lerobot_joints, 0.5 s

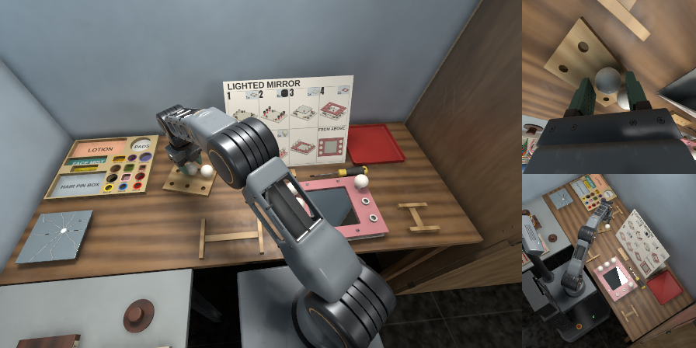R joints -34 54 65 0 62 -9, 544 329 841, -1 0 -100, 67 -74 -1, 49. Torso joints 435. Base. Head -7 53. Camera 14 157 1454, 60 -8 -80, -13 -99 0
{"j1.pos": -34.1, "j2.pos": 53.5, "j3.pos": 64.6, "j4.pos": 0.5, "j5.pos": 62.2, "j6.pos": -8.6, "grip.pos": 52, "t1.pos": 434.5, "forward.pos": 0.0, "left.pos": 0.0, "turn_left.pos": 0.0, "pan.pos": -7.5, "tilt.pos": 52.9}

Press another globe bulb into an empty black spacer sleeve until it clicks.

{"j1.pos": -34.1, "j2.pos": 55.2, "j3.pos": 64.9, "j4.pos": 0.5, "j5.pos": 60.3, "j6.pos": -8.6, "grip.pos": 52, "t1.pos": 434.5, "forward.pos": 0.0, "left.pos": 0.0, "turn_left.pos": 0.0, "pan.pos": -7.5, "tilt.pos": 52.9}
